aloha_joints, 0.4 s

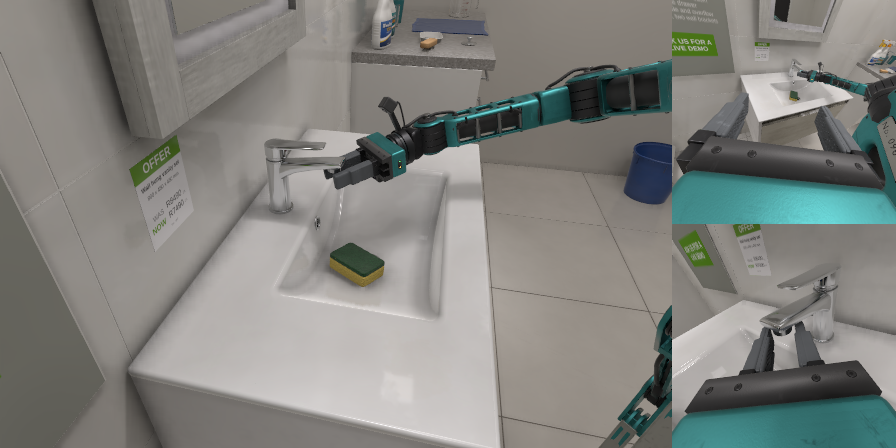R joints -50 53 43 85 -16 25 -102, 369 -649 899, 98 -8 -17, -8 -100 0, 31. L joints 48 26 -2 141 -88 86 12, 312 64 1191, 26 -93 -26, -96 -28 1, 94. Torso joints 168. Camera 729 -57 1275, -43 -70 -57, -85 52 0
[0.839, 0.450, -0.030, 2.467, -1.536, 1.508, 0.204, 1.00, -0.871, 0.924, 0.750, 1.484, -0.275, 0.428, -1.777, 0.33, 0.168]

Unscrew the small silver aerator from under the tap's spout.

[0.838, 0.450, -0.030, 2.466, -1.536, 1.507, 0.202, 1.00, -0.866, 0.932, 0.744, 1.481, -0.274, 0.422, -1.774, 0.00, 0.168]
